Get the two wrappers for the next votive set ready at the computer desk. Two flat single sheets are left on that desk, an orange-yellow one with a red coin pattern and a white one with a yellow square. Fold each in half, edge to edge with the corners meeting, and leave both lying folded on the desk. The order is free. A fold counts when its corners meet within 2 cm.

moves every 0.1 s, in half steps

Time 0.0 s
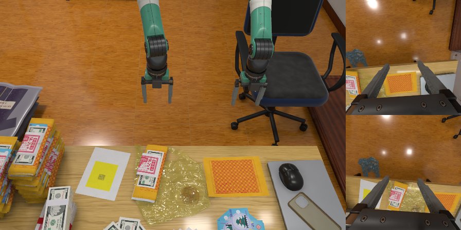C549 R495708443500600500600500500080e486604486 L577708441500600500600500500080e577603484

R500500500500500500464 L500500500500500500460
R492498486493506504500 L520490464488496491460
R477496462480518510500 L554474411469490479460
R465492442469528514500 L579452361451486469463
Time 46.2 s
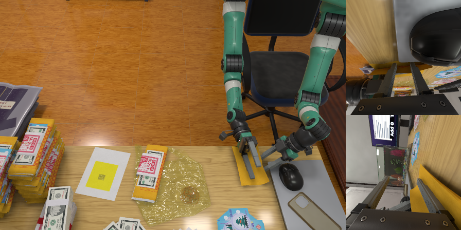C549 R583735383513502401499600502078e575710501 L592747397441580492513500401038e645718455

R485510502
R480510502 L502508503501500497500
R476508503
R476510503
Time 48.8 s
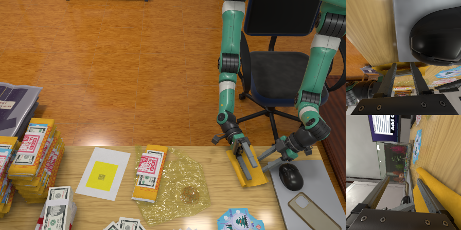C549 R580734382524500403501600500078e569706496 L592747397441580492512500401038e645718455

L504516502501502497500
R491508512498496501500 L504516500501504497500
R489508513 L503516498501506497500
R488508514 L505516497500508496500
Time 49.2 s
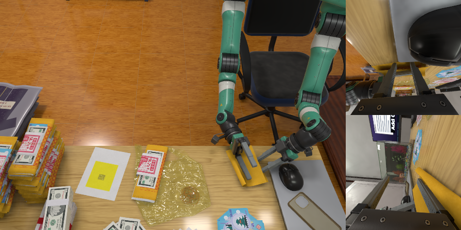C549 R579734382525500403501600500079e569705496 L591747397440580494510500401038e645717454

R488510514 L505516497500510496500
R488510514 L507516496501512495500
R489510513 L509516495501510495500
R489510513 L509516495500508496500
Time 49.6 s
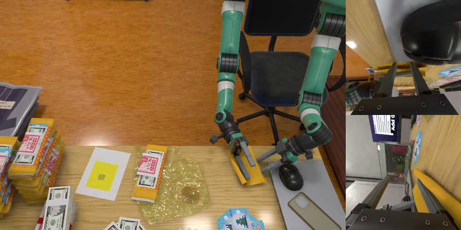C549 R578734383525500403501600500078e568706497 L591747396440580498503500400038e645716452

hold
L509516499500502496500
hold
hold
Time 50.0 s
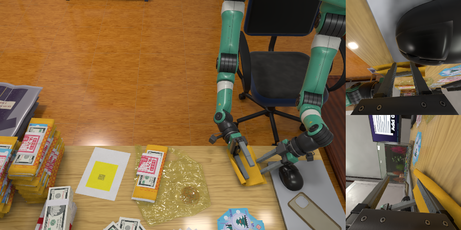C549 R577734383525500403501600500079e568706497 L591747396439579500501500400037e645715451

L510506501499490494500
L511494503499480494500
L508482505500478493500
L498468508500484496500
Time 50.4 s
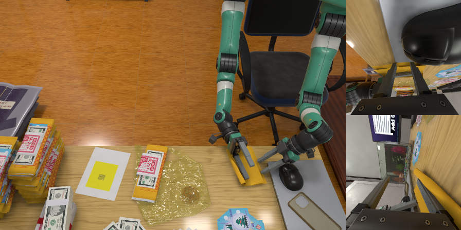C549 R577734383525500403500600500078e568706496 L593746396441581494510500400038e645717453

L481466507500492496500
L469472507500498496500
L455486506502500496500
L448500506502500496500
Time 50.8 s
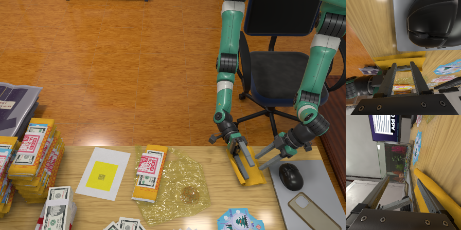C549 R577734383526500403500600500079e568706496 L588741396444582493513500401038e642715451

L455518504
L469530503
L487532501
L494528501
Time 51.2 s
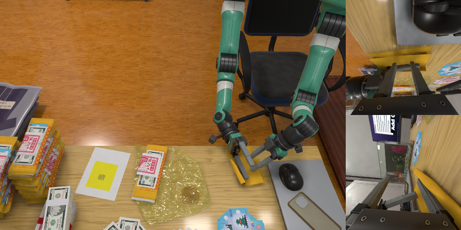C549 R577734383526500403500600500079e568706496 L582745396445583493513500401038e639714452

L499522503
L499520503
hold
hold
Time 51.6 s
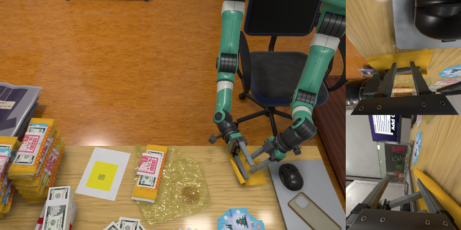C549 R577734383526500403500600500079e568706496 L582747396444583493513500401038e639715452

R500502512 L499510503
R501498509
R502492508
R503486505 L500510504
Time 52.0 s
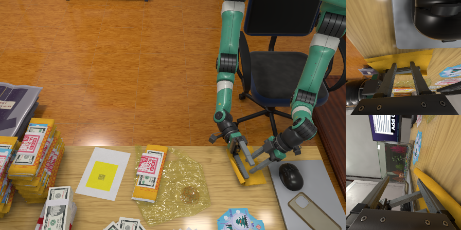C549 R578734383526500403500600500080e568707498 L582747396444583493513500401038e639715452

R503484510503504501500 L503510510
R502482515503512501500 L505510516
R499482522505516501500 L508510521
R497478525504518500500 L510510524
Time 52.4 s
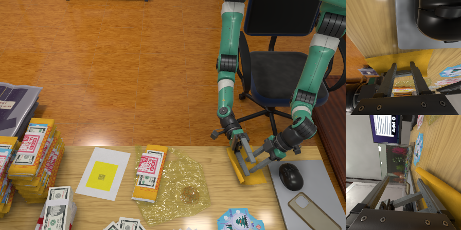C549 R578731385521502402499600502080e570713504 L582747397444583492513500401038e639716454

R493480519502514499500 L511510526
L510510524
R499496505
hold
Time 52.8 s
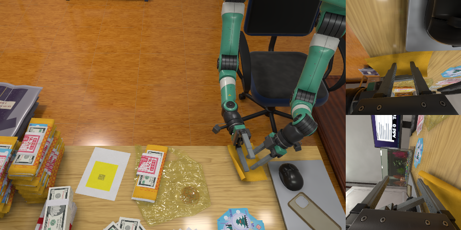C549 R577728387515503401500600503080e572716508 L583747400444582492513500401038e640718456

hold
L502510508
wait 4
R502502503
hold
hold
R501500495504500502500
